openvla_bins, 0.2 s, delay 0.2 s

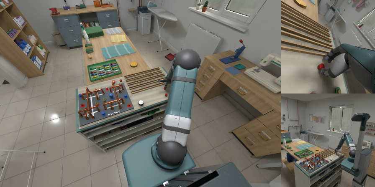R 236 -75 1002, 0 62 78, 22 -76 61, 32, tips 15 23 124, 24 70 125, 6 70 125. Base. Head -21 51. Camera 792, 0 -62 -78

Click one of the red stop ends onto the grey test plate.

128 133 134 128 128 128 54 128 129 128 128 126 128 128 126 128 128 128 128 128 128
